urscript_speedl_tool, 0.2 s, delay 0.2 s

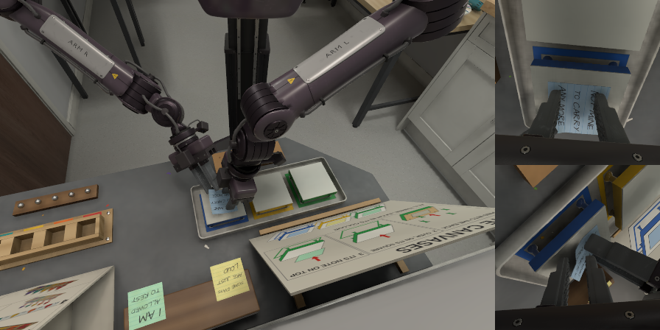R -77 554 308, 48 63 -61, 80 -60 1, 17. L -34 563 283, -26 96 -7, 27 1 -96, 36. Base. Camera 1415, 2 83 56, 100 -2 0

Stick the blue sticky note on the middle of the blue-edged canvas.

speedl(in_tool([0.001, -0.001, -0.016, 0.00, 0.00, 0.00]), a=5) # right
rq_move(215) # right
speedl(in_tool([0.000, 0.000, 0.000, 0.00, 0.00, 0.00]), a=5) # left
rq_move(172) # left
set_base([0.000, 0.000, 0.00])
